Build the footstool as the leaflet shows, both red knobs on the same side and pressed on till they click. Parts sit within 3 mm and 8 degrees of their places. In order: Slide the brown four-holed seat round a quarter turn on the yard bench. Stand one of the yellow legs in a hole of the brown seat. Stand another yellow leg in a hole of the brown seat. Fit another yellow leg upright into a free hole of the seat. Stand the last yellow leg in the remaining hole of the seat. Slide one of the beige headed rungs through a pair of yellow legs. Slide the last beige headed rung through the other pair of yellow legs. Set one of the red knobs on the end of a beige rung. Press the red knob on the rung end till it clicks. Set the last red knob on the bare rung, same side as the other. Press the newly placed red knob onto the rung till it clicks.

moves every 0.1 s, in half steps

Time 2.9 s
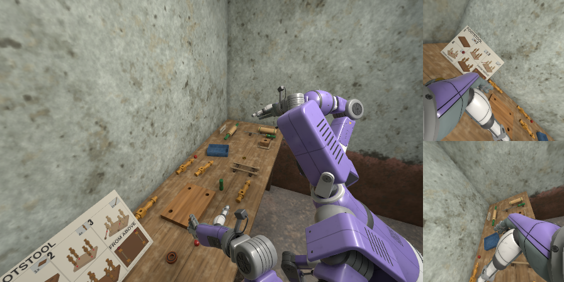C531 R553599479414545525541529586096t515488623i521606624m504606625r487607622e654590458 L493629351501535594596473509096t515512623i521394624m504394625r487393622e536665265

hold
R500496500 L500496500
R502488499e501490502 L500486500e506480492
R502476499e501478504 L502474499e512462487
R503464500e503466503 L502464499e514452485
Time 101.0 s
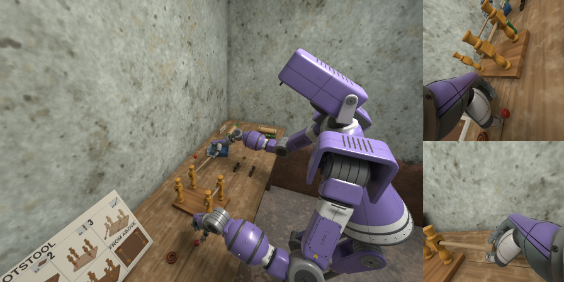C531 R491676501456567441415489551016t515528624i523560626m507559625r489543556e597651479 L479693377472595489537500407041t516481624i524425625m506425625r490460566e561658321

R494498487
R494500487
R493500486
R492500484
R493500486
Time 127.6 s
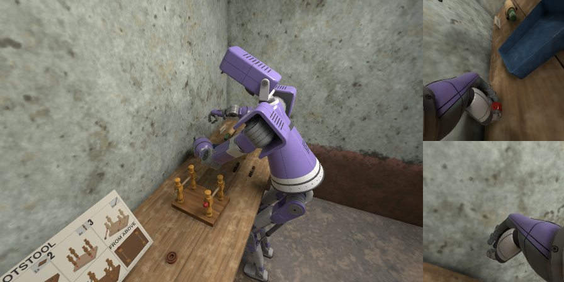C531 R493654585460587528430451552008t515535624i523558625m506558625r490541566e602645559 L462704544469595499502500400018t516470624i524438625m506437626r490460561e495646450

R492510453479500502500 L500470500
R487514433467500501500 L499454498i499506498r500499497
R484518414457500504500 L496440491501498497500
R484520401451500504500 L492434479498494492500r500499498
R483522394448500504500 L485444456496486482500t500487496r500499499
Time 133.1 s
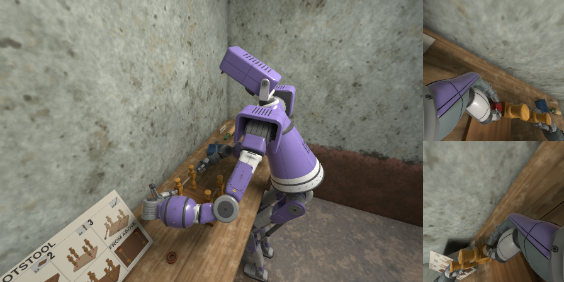C531 R471677467450500414430559541008t515535624i523558625m506558625r490541566e587671511 L445676422561528574572441463017t515470624i524439625m507437626r490457556e507646370

L501500502498504501500
R497500499 L501498502
hold
L501498502500502500500
Ri501500500 L501500502
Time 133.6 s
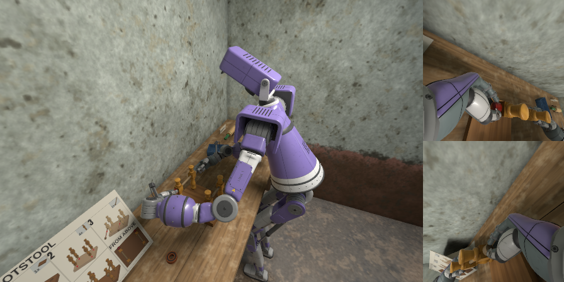C531 R471677467450500414430559541008t515535624i523558625m506558625r490541566e586671511 L445676423563529572571441462018t515470624i524439625m507437626r490457556e506645370

hold
Lt502487496m499509496
Ri500501501
Lt501490498i499504499m500506498
R499500498 L501500502t500497500i500501500m500502500
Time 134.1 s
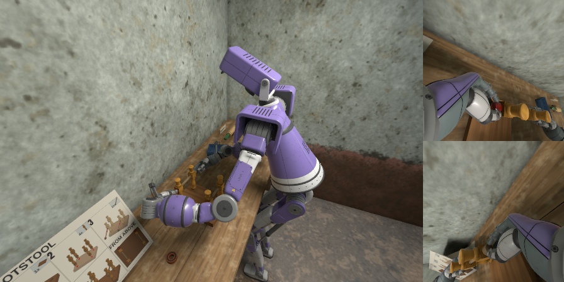C531 R471677467450500414430559541008t515535624i524558626m506558625r490541566e586671511 L445676423563529572571441462018t515470625i524438625m506437626r490457556e506645370

L502500504t500501500i500499500m501499500
Lt500501500i500499500m500499500
Lt500501500i500498500m500498500
Ri500501500 Lt500502500i500497500m500498500
Lt500505500i500494500m500494500r500501502
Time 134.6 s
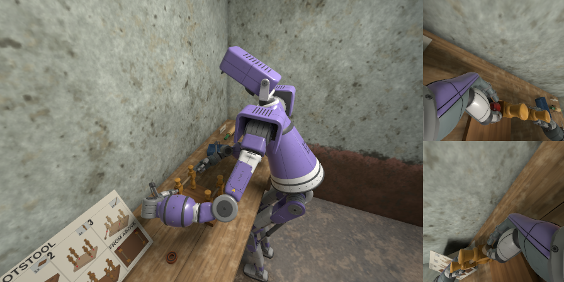C531 R471677466450500414430559541008t515535624i524559626m506558625r490541566e586671511 L445676423563529572571441462024t515473625i524435625m506433626r490457556e506645371

L497500495i500494500r500501505
L495500489t500494499i500503500m500505499r500502510
L490500480i500504500m500506499
L488500477i500505500m500506500
Ri500499500 L489500479t500496500i500505500m500505500
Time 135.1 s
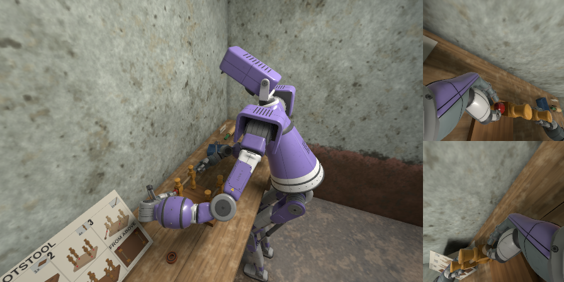C531 R471677466450500414430559541008t515535624i524559626m506558625r490541566e586671511 L443676419563529572571441462017t515469624i524437625m506437625r490459566e505644370

L493500486m500505500
Lt500497500i500505500m500506500
L500500500t500497500i500505500m500505500
Lt500496500m500503500
L501500502t500498500i500501500
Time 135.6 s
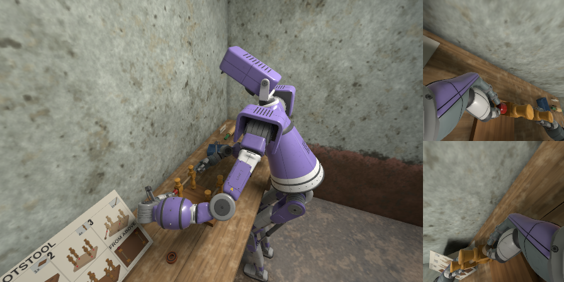C531 R471677467450500414430559541008t515535624i524558626m506558625r490541566e586671511 L443676418563529572571441462005t515464624i524444625m506444625r490459566e504643370

L501500502t500496499i499503499m500503499r500500499
Lt500499500i499500500m500500499r500501500
Lt500497499i499502499m500502499
Lt501492498i499504499m499503499r500500498
Lt501487496i499506498m499506498r500500497
L502500504t501490496r500500497
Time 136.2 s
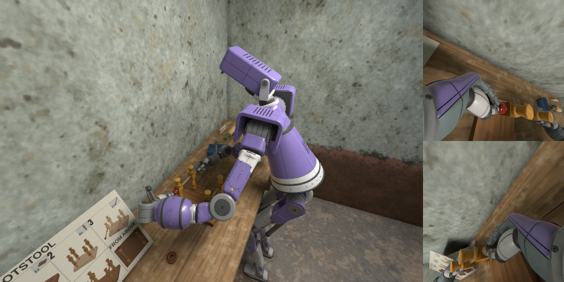C531 R471677467450500414430559541008t515535624i524558626m506558625r490541566e586671511 L443676418563529572571441462000t516457622i523447624m506448624r490460564e504644370

L504500507t499505502i501497501m501496502r500500502
R499500498 L504500509t499506502
R498500496 L507500510
R496500493i500501500 L508500512t500503501
R496500488 L509500513
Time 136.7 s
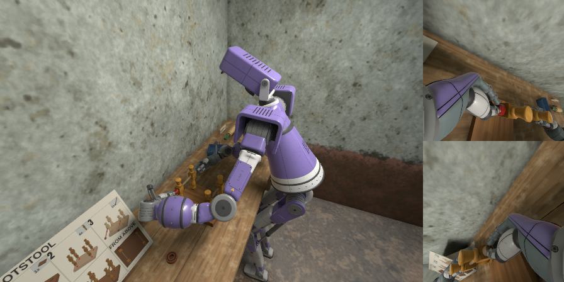C531 R471678467449501414431559541007t515535624i523556625m506558625r490541566e586671511 L444676420563530572571441463001t515461624i524444625m506447624r490460566e505644370

R494498483 L510500515m500497501
R494498479i500503501m500501501 L511502517m500496502
R493498477i500504501m500502501 L513502521t501501500m500495503
R492498475i501505501 L513502522m500494504
R493498472t501501500 L514504524
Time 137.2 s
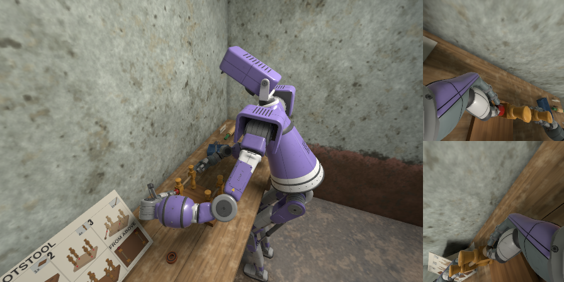C531 R470678467449501414431559542007t515535624i523556624m506557624r490541566e586671510 L444676420562530572572441463002t513462624i524444625m506447623r490460566e506644370

R492498470i501505502m501503502 L516504523t503501501m501493505
Ri501506502 L516504523t502497500i500502500m501495503
Rt501504499i500503501m500501501r500500499 Lt502493498i499503499m501498502r500500498
Rt501508498i499500500m500498500r500500497 Lr500500497
Rt501512496i499498500m500496499 Lr500500497
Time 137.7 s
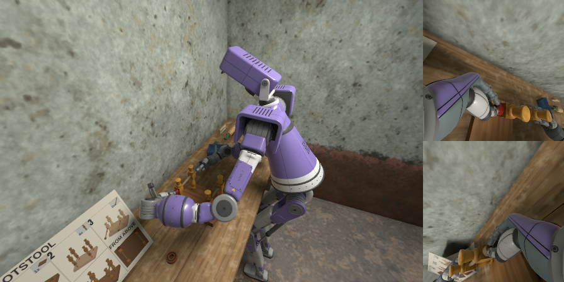C531 R470678467449501414431559542002t516539623i523556623m506555623r490541564e586671510 L444675421562531572572441463000t511461623i523445625m506449621r490460564e506644370

Rt501512496i500497500r500500497 Lr500500497
Ri500498500r500500497 Li500503499m500497503r500499498
Rt500509497i500499500 L513506522t504493498r500499498
Rt500507498i500500501m500501501r500500497 Lt505491498i499504499m500498503r500499498
Rt500503499i501503501m500503501 Lt505493498i499503499m501497503r500499498
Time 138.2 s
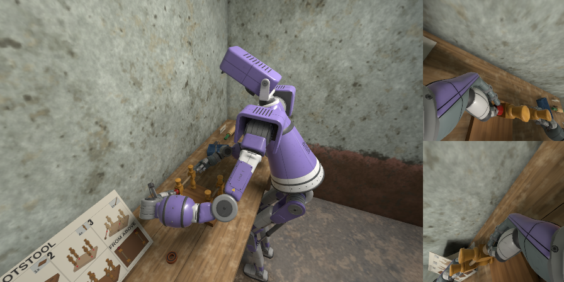C531 R470677466449501414431559542000t515541623i522553623m506553622r490541560e586671509 L444675421562531572572441463000t511461623i524446625m505449621r490459560e506644370

R492500475t500502500i501504502m500503502r500501497 L513506521t505495499i499502499m501496503
R494500479t500501500m500504502 L511506517r500500501
R496500482t500498500i501506502m500505502r500500501 L509506513t504499500i500499500m500494504r500501502
R498500487t500492501i501510502m500509502r501499505 L506506508t504506501i500494500m500489505r500501505
R502500495t499488502i501512503m500511503r500499506e500500513 L502506499t504511502i501490501m501486505r500501505
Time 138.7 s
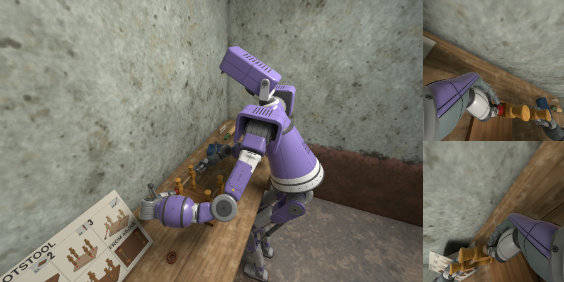C531 R471677466449500414431559541005t516537623i523557623m506558623r490541562e586671510 L444676421563530572571441462004t513463623i524442625m506447621r490459563e506644370

R506500504t499488502i501512503m500510503r500499506e502498526 L496504491t503511502i500490501m501485505r500501504
R511500517i501509502m500508502 L487500479t501508500i500495500m501486504
R516498528m500504501r500500502 L479492468t500501500i499500500m500495502r500500501
R522494536i500500501m501500500 L479478466t500504500i500496500m500496500
R526488543t500498500i500501500m500501500 L480464470t500509500i500490500m500492499
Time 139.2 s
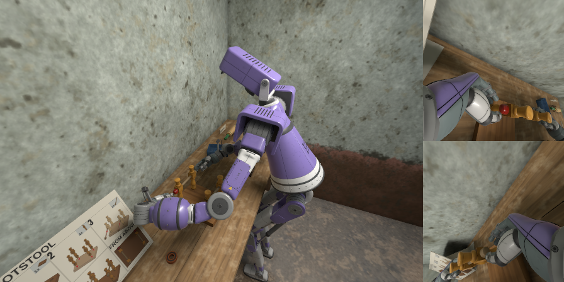C531 R475677472450500414430559541024t515528624i524567626m507567626r490540566e589670517 L440673414563529572571441462027t515474625i524433626m507431626r490460566e502642370

R530478547t500493500i500506500m500506500 L486448480t500515500i500485500m500487500
R530470547t500487500i500512500m500512500 L493434490t500515500i500485500m500486500
R528466542t500484500i500515500m500516500 L496432497
R524468535 L499442498
R517474525 L500458500
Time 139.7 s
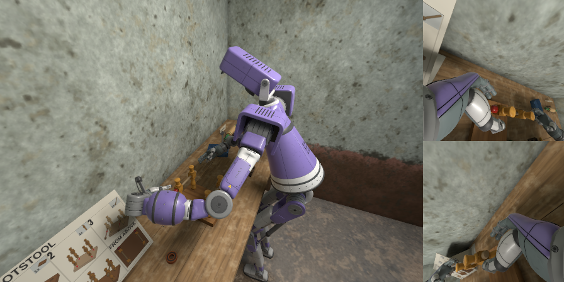C531 R482669483450500414430559541058t515511625i524583626m506584626r490540566e596667527 L439658412563529572571441462060t515490625i524416626m507415625r490460566e500636367

R510482515 L500472500
L500486500
R501498502
hold
hold
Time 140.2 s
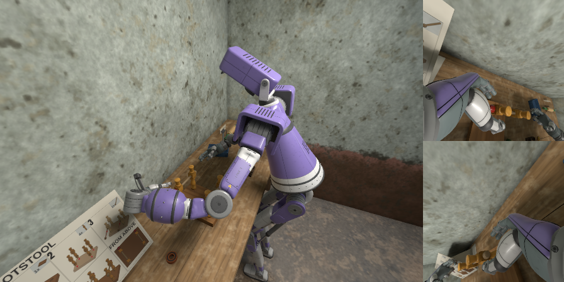C531 R483667484450500414430559541059t515510625i524584626m506585626r490540566e597666529 L439655412563529572571441462060t515491625i524416626m507415625r490460566e500635366

hold
hold
hold
hold
hold
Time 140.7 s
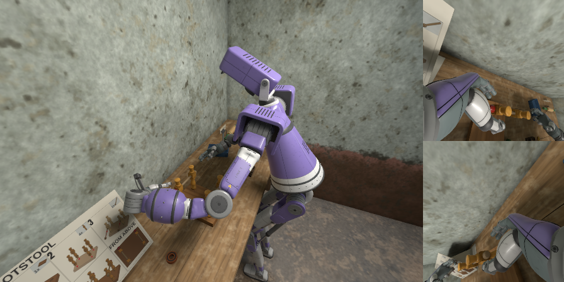C531 R483667484450500414430559541059t515510625i524584626m506585626r490540566e597666529 L439655412563529572571441462060t515491625i524416626m507415625r490460566e500635366

done
